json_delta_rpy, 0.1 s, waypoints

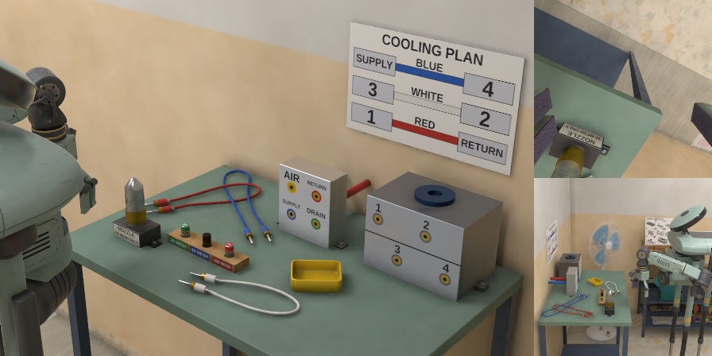R 452 219 140, 1 0 -100, -39 92 -1, 120. Base. Camera -491 -1080 917, 71 57 -42, 63 -78 0

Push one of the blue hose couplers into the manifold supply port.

{"arm": {"position": {"x": 0.2, "y": 0.0, "z": -0.2}}, "base": {"forward": 2.2, "left": -27.7, "turn_left": 1.5}}
